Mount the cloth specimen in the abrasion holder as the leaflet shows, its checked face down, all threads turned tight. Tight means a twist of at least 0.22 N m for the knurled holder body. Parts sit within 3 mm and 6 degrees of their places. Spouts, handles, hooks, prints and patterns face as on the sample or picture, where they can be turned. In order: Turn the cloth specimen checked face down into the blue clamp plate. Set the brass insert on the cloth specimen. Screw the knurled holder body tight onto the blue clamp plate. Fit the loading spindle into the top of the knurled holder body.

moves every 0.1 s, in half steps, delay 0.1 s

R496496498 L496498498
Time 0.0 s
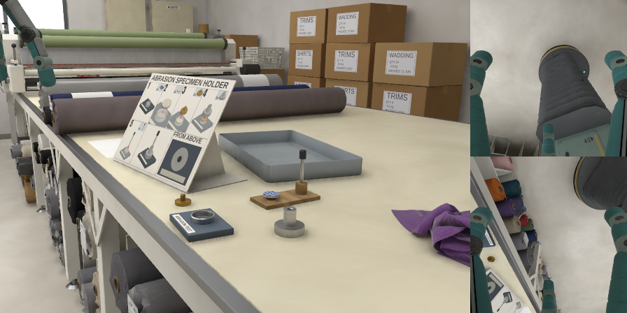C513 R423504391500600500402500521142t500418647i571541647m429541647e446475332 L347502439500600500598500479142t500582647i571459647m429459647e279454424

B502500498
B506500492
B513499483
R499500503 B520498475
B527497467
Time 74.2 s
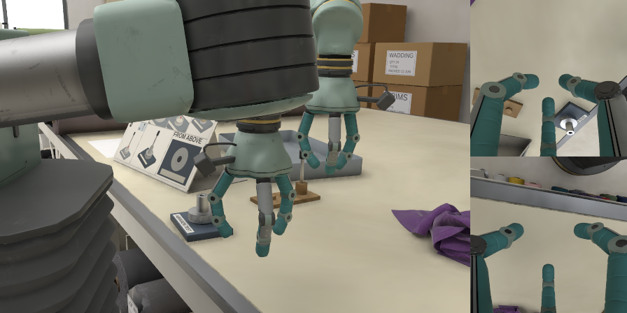C513 R509558394500600501485499599071t500456646i538522647m462521647e500494327 L543543434500600501493501400030t500524646i520489646m480488646e486482480

hold
hold
hold
hold
hold
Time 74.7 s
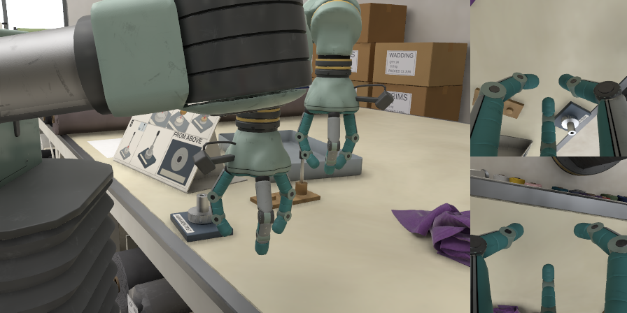C513 R509558396500600500485500599071t500456646i538522647m462521647e500494326 L543543436500600500494500400030t500524646i520489646m480488646e487482480

hold
hold
hold
hold
hold
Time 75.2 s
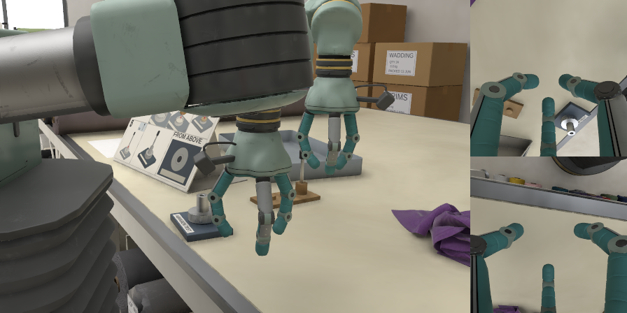C513 R509558396500600500485500599071t500456646i538522647m462521647e500494326 L542543436500600500494500400030t500524646i520489646m480488646e487482480

L496496514
L497494534
L495492568
L495490591
L495488611
L494486621
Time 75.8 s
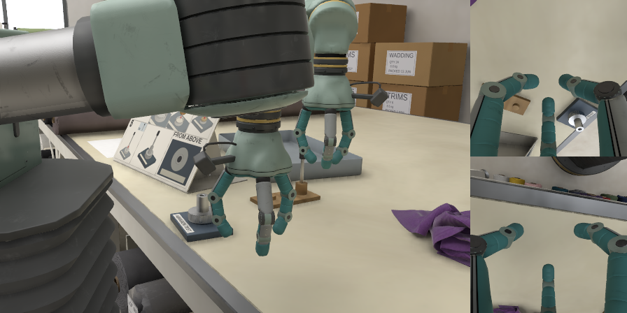C513 R509558396500600500485500599071t500456646i538522647m462521647e500494326 L542542448500600500494500400030t500524646i520489646m480488646e482481488

L495488628
L495488628
L495486628
L493486624
L494486621
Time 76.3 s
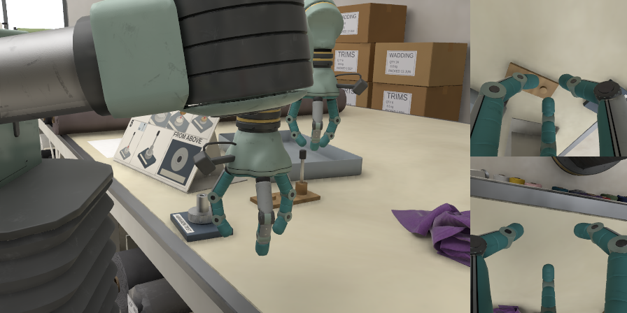C513 R509558396500600500485500599071t500456646i538522647m462521647e500494326 L542540477500600500494500400030t500524646i520489646m480488646e473481499

L495488611
L496490588
L497492562
L496494533
hold
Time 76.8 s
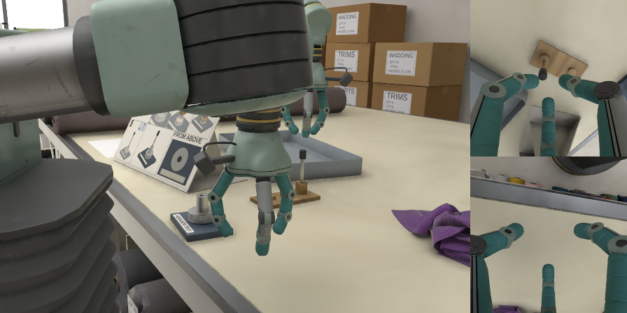C513 R509558396500600500485500599071t500456646i538522647m462521647e500494326 L541538498500600499494499400030t500524646i520489646m480488646e471482503

hold
hold
L498512497
L498530497
L498554497
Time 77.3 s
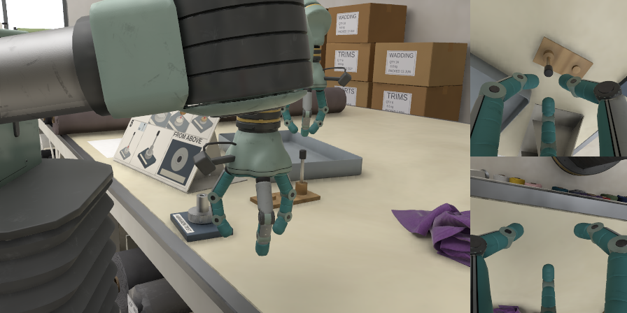C513 R509558396500600500485500599071t500456646i538522647m462521647e500494326 L541540499500600500493500400030t500524646i520489646m480488646e470483503

L498566497
L498562497
L496548498
L496524498
L496508498
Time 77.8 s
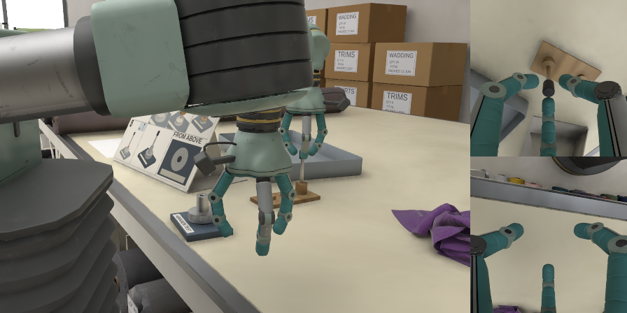C513 R509558396500600500485500599071t500456646i538522647m462521647e500494326 L541553499500600500494500400030t500524646i520489646m480488646e471489505

hold
hold
Lt500495500i496502500m503502500
hold
hold
Lt500495500i496502500m503502500
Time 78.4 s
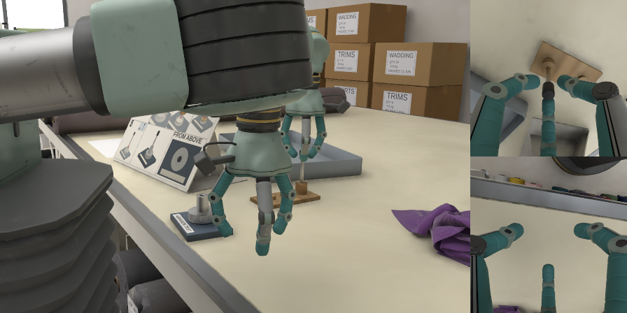C513 R509558396500600500485500599071t500456646i538522647m462521647e500494326 L541553499500600500494500400024t500519646i517490646m482489646e471490505

Lt500496500i496502500m503502500
Lt500496500i496502500m503502500
Lt500495500i496502500m504502500
Li496502500m504502500
Li496503500m504502500
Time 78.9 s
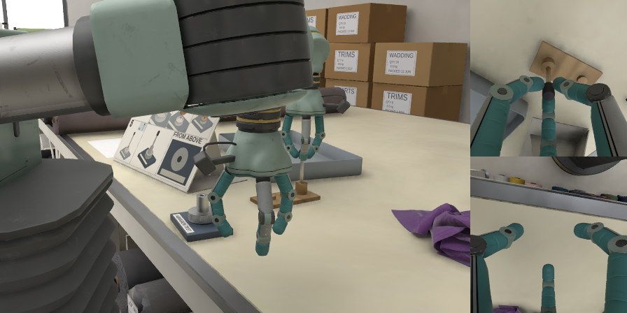C513 R509558396500600500485500599071t500456646i538522647m462521647e500494326 L541553499500600500494500400014t500514647i512492647m486492647e471490505

Lt500494496i491506494m509506495
Lt500486492i482511487m518511488
Lt500479487i475515480m525515481
Lt500480488i476513482m524514482
hold
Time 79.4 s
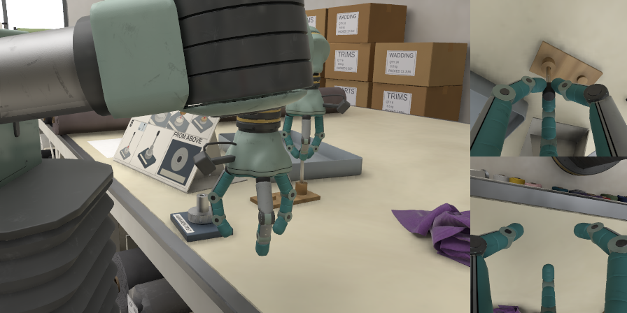C513 R509558396500600500485500599071t500456646i538522647m462521647e500494326 L541553499500600500494500400009t500512646i511494645m488493646e471490505

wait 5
L496478498
L496460498
L492428493
L482412485
L453420463
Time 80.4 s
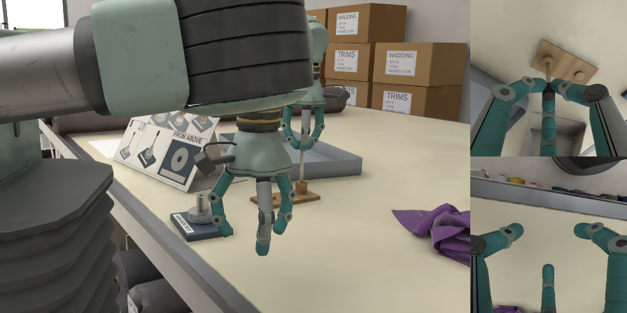C513 R509558396500600500485500599071t500456646i538522647m462521647e500494326 L540544498500600500494500400009t500512646i510494645m488493646e470484505

L422448441
L400472426
L395482422
L394486420
L395488418
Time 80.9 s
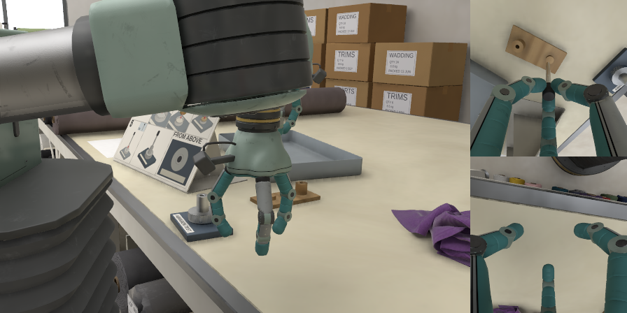C513 R509558396500600500485500599071t500456646i538522647m462521647e500494326 L521536484500600500494500400009t500512646i510494645m488493646e457480513

L395486418
L396486419
L394486420
L394486420
L398486423
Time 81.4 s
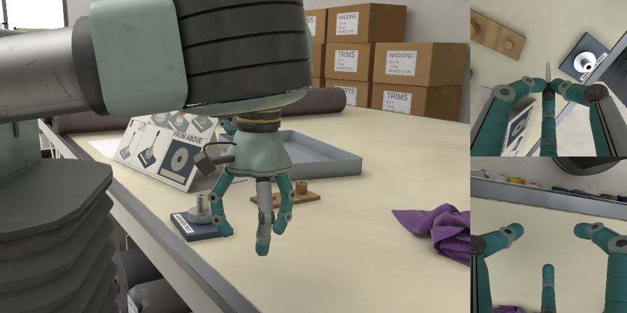C513 R509558396500600500485500599071t500456646i538522647m462521647e500494326 L501534468500600500494500400009t500512646i510494645m488493646e451480517

L405488428
L425490442
L445492458
L470494476
hold
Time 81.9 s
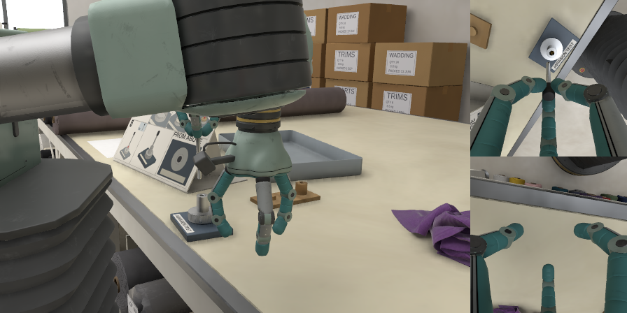C513 R509558396500600500485500599071t500456646i538522647m462521647e500494326 L484532455500600500494500400009t500512646i510494645m488493646e450478517

hold
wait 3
L498498497
hold
hold
Li476512483
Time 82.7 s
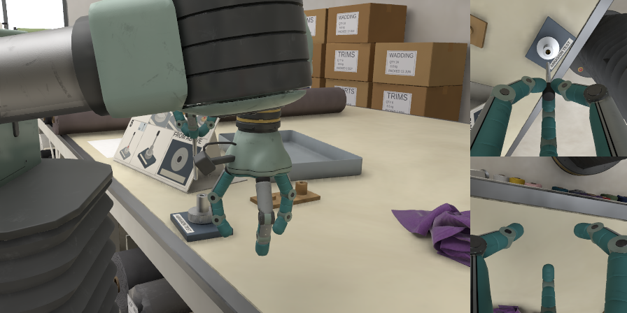C513 R509558396500600500485500599071t500456646i538522647m462521647e500494326 L483532455500600500494500400009t500512646i510494645m488493646e451478516

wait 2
L505506493
L512516489
L517526486
L517530486
L512530489
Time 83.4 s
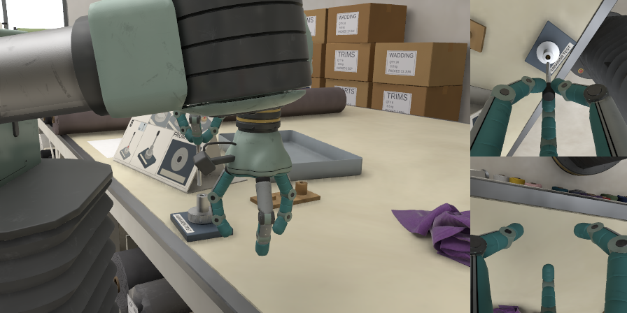C513 R509558396500600500485500599071t500456646i538522647m462521647e500494326 L486536453500600500494500400009t500512646i510494645m488493646e454480515

L503528494
L499524498
L497524499
L499524498
L501522497
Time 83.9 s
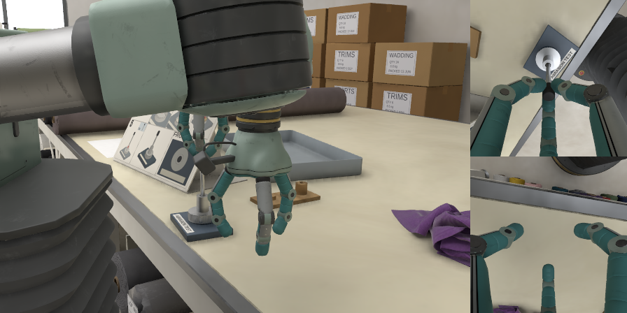C513 R509558396500600500485500599071t500456646i538522647m462521647e500494326 L486543452500600500494500400009t500512646i510494645m488493646e456483515

L499514498
hold
hold
hold
Lt500486492i482509488m519512487
Lt500495498i493503497m507504497
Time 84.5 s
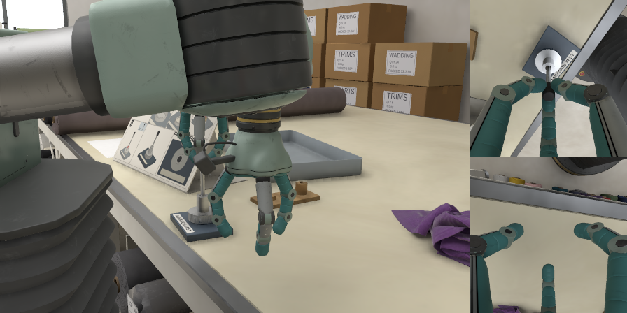C513 R509558396500600500485500599071t500456646i538522647m462521647e500494326 L487545452500600500494500400010t500512646i511494646m488493646e456484515

Lt500501500i501500500m499500500
Lt500502500i502499500m498499500
Lt500503500i503499500m498498500
Lt500504500i503498500m497498500
Lt500513500i511493500m490494500
L498498497m491495500
hold
